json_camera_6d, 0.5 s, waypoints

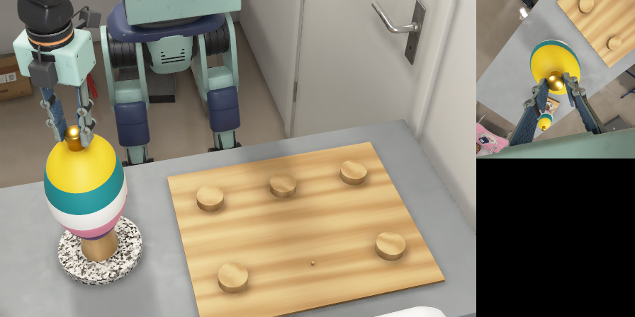R -264 -46 1088, -1 69 72, 96 20 -18, 32. Base. Camera 1065, 0 -70 -71
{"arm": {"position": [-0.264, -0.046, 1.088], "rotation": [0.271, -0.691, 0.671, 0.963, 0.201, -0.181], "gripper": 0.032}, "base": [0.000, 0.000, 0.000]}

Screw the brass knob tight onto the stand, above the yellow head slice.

{"arm": {"position": [-0.264, -0.046, 1.088], "rotation": [0.288, -0.687, 0.667, 0.958, 0.213, -0.193], "gripper": 0.050}, "base": [0.000, 0.000, 0.000]}
